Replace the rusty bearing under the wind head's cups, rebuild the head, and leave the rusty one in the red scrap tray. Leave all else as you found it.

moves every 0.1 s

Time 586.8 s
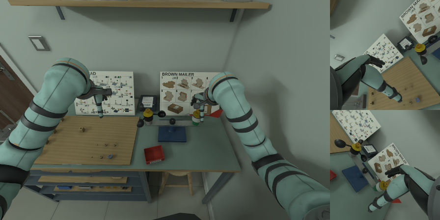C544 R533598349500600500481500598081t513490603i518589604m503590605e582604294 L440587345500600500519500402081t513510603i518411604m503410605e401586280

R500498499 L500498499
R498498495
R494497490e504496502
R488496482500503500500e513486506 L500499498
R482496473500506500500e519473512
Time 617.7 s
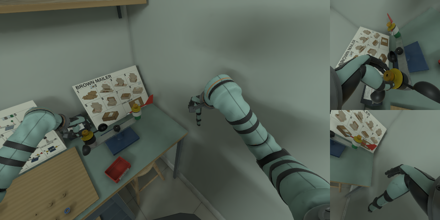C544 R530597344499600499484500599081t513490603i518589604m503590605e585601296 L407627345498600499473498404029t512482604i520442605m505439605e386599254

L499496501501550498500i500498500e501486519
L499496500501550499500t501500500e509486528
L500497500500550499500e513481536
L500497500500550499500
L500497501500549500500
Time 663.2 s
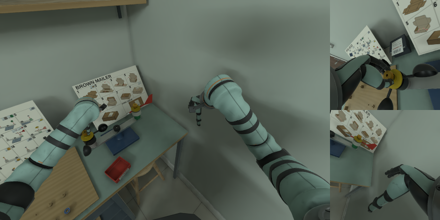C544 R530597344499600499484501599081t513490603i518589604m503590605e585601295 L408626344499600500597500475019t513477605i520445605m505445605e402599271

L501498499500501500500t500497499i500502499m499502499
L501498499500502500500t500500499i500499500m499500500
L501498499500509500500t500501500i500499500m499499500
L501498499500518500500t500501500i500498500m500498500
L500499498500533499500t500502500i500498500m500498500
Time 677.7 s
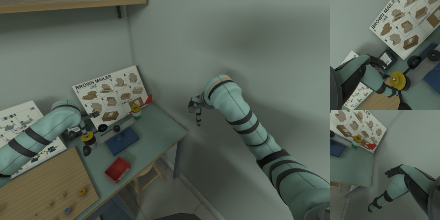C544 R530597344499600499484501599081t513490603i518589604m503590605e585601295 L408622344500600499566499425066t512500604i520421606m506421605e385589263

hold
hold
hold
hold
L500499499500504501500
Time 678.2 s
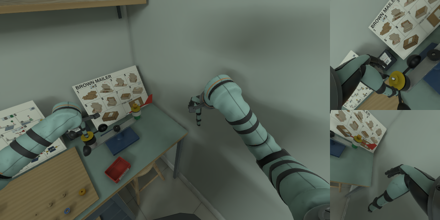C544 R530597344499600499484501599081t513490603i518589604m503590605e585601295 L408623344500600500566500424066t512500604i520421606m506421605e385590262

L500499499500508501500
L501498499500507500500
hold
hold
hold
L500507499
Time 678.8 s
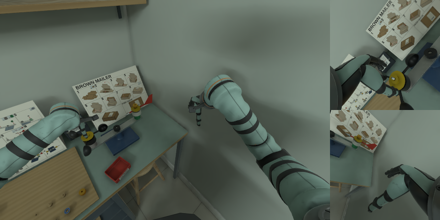C544 R530597344499600499484501599081t513490603i518589604m503590605e585601295 L408623344499600499560500420066t512500604i520421606m506421605e384589261

L501516499
L501525499
L500530498
L500525498
L500516499
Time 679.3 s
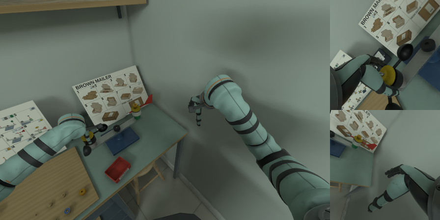C544 R530597344499600499484501599081t513490603i518589604m503590605e585601295 L408636344499600499560500420066t512500604i520421606m506421605e386594259

L501507499
hold
L500499499
hold
Lt500497500i500502500m500503500
Lt500495500i500504500m500505500
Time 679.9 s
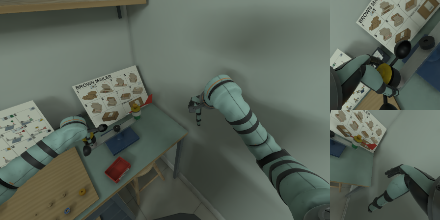C544 R530597344499600499484501599081t513490603i518589604m503590605e585601295 L408638344499600499560500420065t512499604i520422606m506422605e386595259

Lt500495500
Lt500495500i500504500m500505500
Lt500495500i500504500m500505500
Lt500495500i500504500m500505500
Lt500495500i500504500m500505500
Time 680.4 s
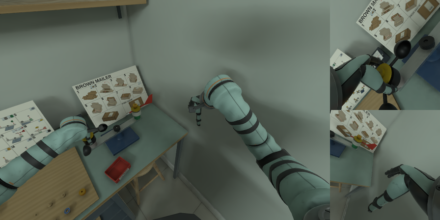C544 R530597344499600499484501599081t513490603i518589604m503590605e585601295 L408638344499600500560500420051t512492604i520428606m505430606e386595259

Lt500501500i500504500m500501500
Lt500501500i500504500
Lt501490500m500505499
Lt501478497i500507499m500510497
Lt502470494i499511499m500514497
Li499512499
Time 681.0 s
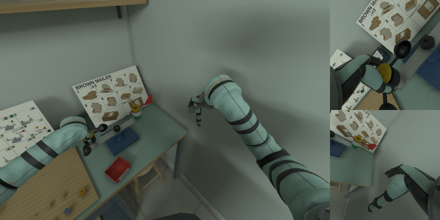C544 R530597344499600499484501599081t513490603i518589604m503590605e585601295 L408638344499600500560500420047t513490604i520431605m506431605e386595259

Lt502471493i499514498m499515496
Lt502472494m499516496
hold
hold
L501494499
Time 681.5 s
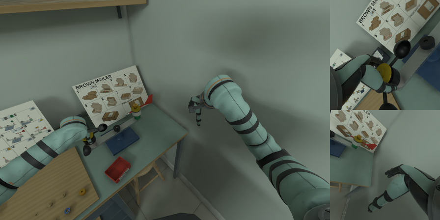C544 R530597344499600499484501599081t513490603i518589604m503590605e585601295 L408638344499600499560500420046t513490605i520431605m505431605e386595259

L501489499
L500482499
L500477499
L500470499
L500466498e494486505
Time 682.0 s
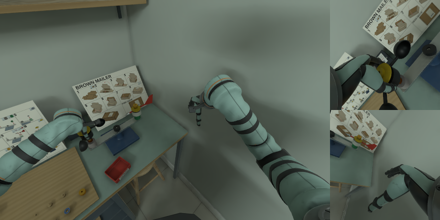C544 R530597344499600499484501599081t513490603i518589604m503590605e585601295 L408627344500600500560500420046t513490605i520431605m505431605e385592260

L497465496e492484503
L493468492500501500500
L485479484500503500500
L477491477500505500500
L474498474500505499500
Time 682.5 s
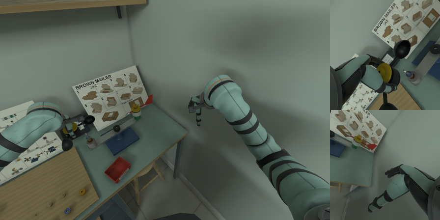C544 R530598344499600499484501599081t513490603i518589604m503590605e585601295 L400616337500600500555500417046t513490605i520431605m505431605e377585254

L474501474500505499500
L474505474500505500500
L475508475500505500500
L476510476500506500500
L476512477499505500500
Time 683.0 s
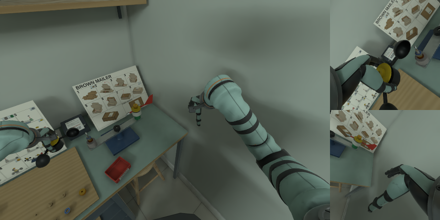C544 R530597344499600499484501599081t513490603i518589604m503590605e585601295 L386621324500600500546500411046t513490605i520431605m505431605e368581235

L477515478499505500500
L479518478500505500500t501472493m500515496
L480520479500505500500
L480521479500505500500
L480522479500505500500
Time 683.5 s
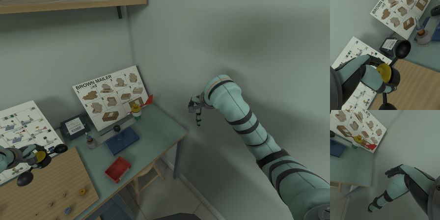C544 R530597344499600499484501599081t513490603i518589604m503590605e585601295 L374633313501600500537500407046t513490604i520431605m505431605e366578220

L480521480500505501500
L480521480500505501500
L480521480500505500500
L481521480500505500500
L481521480500505500500
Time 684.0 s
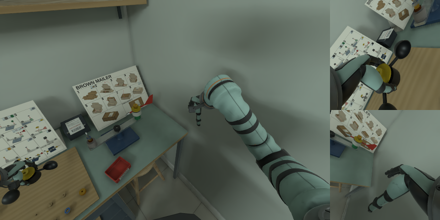C544 R530597344499600499484501599081t513490603i518589604m503590605e585601296 L362645302500600500528500404046t512490604i520431605m505431605e366576211

L481521480500505500500
L481521480500504501500
L483522482500504501500
L486524485500504500500
L491523490
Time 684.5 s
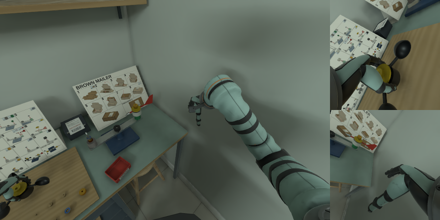C544 R530597344499600499484501599081t513490603i518589604m503590605e585601296 L352659294500600500520500402046t512490604i520431605m505431605e366577208

L496520495
L500514498
L501509499
hold
L501499499
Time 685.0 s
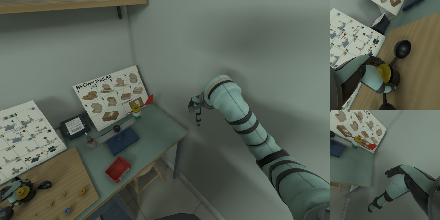C544 R530597344499600499484501599081t513490603i518589604m503590605e585601296 L352666293500600500520500402046t512490604i520431605m505431605e368582209

hold
hold
L501498500500501500500
hold
L501498499t501485498i499507499m500508499
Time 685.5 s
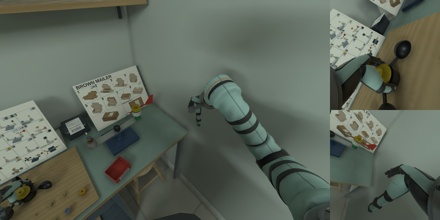C544 R530597344499600499484501599081t513490603i518589604m503590605e585601296 L352666293500600500519500402047t512491604i520431605m505431605e368582210

Lt500499500i500500501m500501500
Lt500501500i500499500m500499500
Lt500501500i500499500m500498500
L501495499t500501500i500498500m500498500
L501488499t500502500i500497500m500497500
L501478499t500509500i500492500m500493500
L501468500t500507500i500494500m500494500
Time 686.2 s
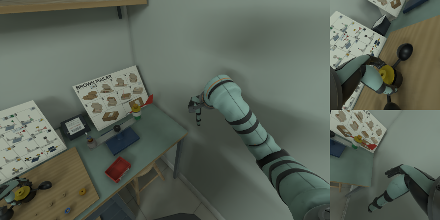C544 R530597344499600499484501599081t513490603i518589604m503590605e585601296 L352661293500600500519500402057t512495605i520426606m505426605e367578209

L506462505501501500500t500504500i500498500m500497500
L516461513t500499500
L525464521500501500500t500499500
L530470527
L533474530500502500500
